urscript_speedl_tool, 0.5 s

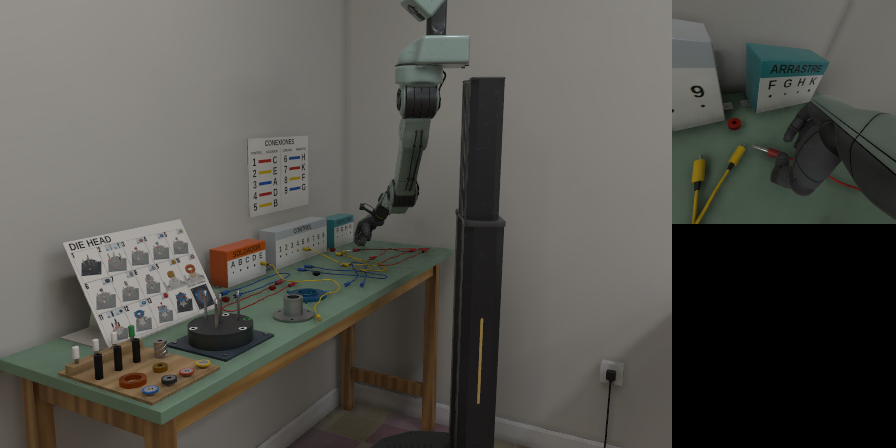R 95 560 2609, -33 94 -7, -22 0 98, 10, tips 22 35 129, 23 77 131, 8 52 89, -13 48 80. Base. Camera 586, 0 18 98, 100 0 0

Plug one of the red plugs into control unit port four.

speedl(in_tool([-0.006, 0.000, 0.052, 0.01, 0.00, -0.01]), a=5)
rq_move(232)
set_thumb([0.000, 0.000, 0.000])
set_index([0.000, 0.000, 0.000])
set_middle([0.000, 0.000, 0.000])
set_ring([0.000, 0.000, 0.000])
set_base([0.000, 0.000, 0.000])
